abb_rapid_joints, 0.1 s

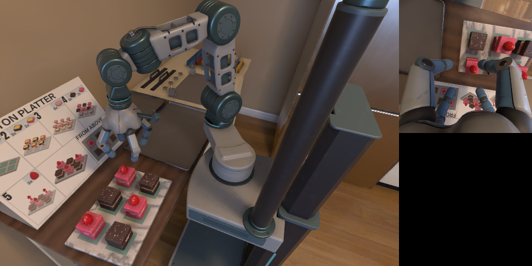R joints 54 -106 3 109 4 65 -8, 377 126 162, 4 1 -100, 55 84 4, 80, tips 0 -50 157, 49 0 158, 0 49 158, -49 0 158. Torso joints 578. Base. Camera 19 500 645, 24 -72 -66, -93 -36 5
MoveAbsJ [53.9,-105.7,3.3,108.9,3.6,65.4,-8.3], vmax, fine, tool0;
g_MoveTo 80.2;
Set_thumb [0.0,-50.2,157.4];
Set_index [49.1,0.0,157.6];
Set_middle [0.0,48.9,158.0];
Set_ring [-49.2,0.0,157.8];
Set_torso [577.5];
Set_base [0.0,0.0,0.0];

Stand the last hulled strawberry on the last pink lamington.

MoveAbsJ [57.8,-104.6,-1.5,112.0,0.6,69.1,-10.6], vmax, fine, tool0;
g_MoveTo 84.7;
Set_thumb [0.0,-52.5,157.3];
Set_index [52.4,0.0,157.4];
Set_middle [0.0,51.7,157.8];
Set_ring [-52.5,0.0,157.6];
Set_base [0.1,0.0,0.0];
